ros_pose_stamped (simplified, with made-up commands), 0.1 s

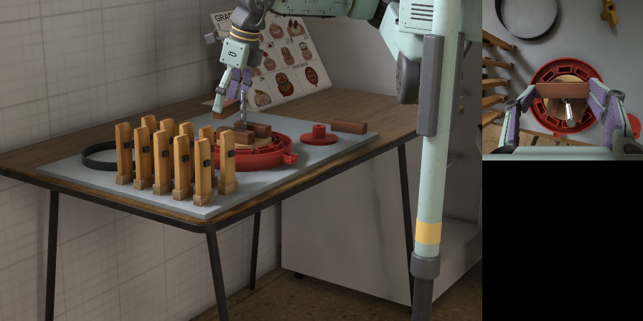R 640 152 140, 24 11 -96, 42 -91 0, 87. Camera -679 1269 554, 72 -63 -30, -66 -75 -1
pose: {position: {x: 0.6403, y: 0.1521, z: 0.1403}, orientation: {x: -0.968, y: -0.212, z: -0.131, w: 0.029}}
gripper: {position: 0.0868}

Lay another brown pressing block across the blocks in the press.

pose: {position: {x: 0.6429, y: 0.1359, z: 0.1368}, orientation: {x: -0.985, y: -0.113, z: -0.131, w: 0.014}}
gripper: {position: 0.0780}
